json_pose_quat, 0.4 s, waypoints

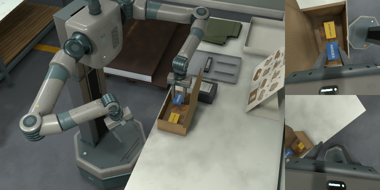R 455 -336 980, 17 20 -97, -55 -79 -26, 84. L 521 72 910, 0 0 -100, -98 -21 0, 49. Base. Camera 1109 -1142 2290, -40 58 -71, 84 54 -4
{"right": {"position": [0.455, -0.336, 0.980], "rotation": [0.120, -0.946, 0.298, -0.050], "gripper": 0.084}, "left": {"position": [0.521, 0.072, 0.910], "rotation": [0.002, 0.777, -0.630, 0.001], "gripper": 0.049}, "base": [0.000, 0.000, 0.000]}

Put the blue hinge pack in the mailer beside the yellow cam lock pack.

{"right": {"position": [0.456, -0.336, 0.981]}, "left": {"position": [0.521, 0.073, 0.834], "gripper": 0.046}}
